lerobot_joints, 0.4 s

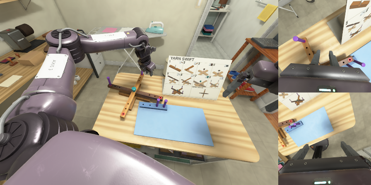R joints -32 146 55 103 -83 45 147, 454 -189 375, 0 0 -100, 0 -100 0, 110. L joints 102 43 -106 81 -64 2 112, 643 234 184, 34 -11 -93, -31 -95 0, 30. Torso joints 776. Base. Head 28 51. Camera 124 37 641, 56 30 -78, 47 -88 0
{"right_j1.pos": -32.3, "right_j2.pos": 146.3, "right_j3.pos": 55.0, "right_j4.pos": 102.9, "right_j5.pos": -83.2, "right_j6.pos": 44.5, "right_j7.pos": 147.0, "right_grip.pos": 100, "left_j1.pos": 101.6, "left_j2.pos": 43.0, "left_j3.pos": -105.6, "left_j4.pos": 81.2, "left_j5.pos": -63.7, "left_j6.pos": 1.7, "left_j7.pos": 111.8, "left_grip.pos": 27, "t1.pos": 775.9, "forward.pos": 0.0, "left.pos": 0.0, "turn_left.pos": 0.0, "pan.pos": 28.2, "tilt.pos": 50.6}

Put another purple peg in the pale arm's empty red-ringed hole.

{"right_j1.pos": -32.2, "right_j2.pos": 146.3, "right_j3.pos": 55.0, "right_j4.pos": 102.9, "right_j5.pos": -83.3, "right_j6.pos": 44.6, "right_j7.pos": 146.9, "right_grip.pos": 100, "left_j1.pos": 103.0, "left_j2.pos": 33.4, "left_j3.pos": -108.2, "left_j4.pos": 85.4, "left_j5.pos": -72.3, "left_j6.pos": 7.0, "left_j7.pos": 120.6, "left_grip.pos": 27, "t1.pos": 775.0, "forward.pos": 0.0, "left.pos": 0.1, "turn_left.pos": 0.0, "pan.pos": 28.2, "tilt.pos": 50.6}
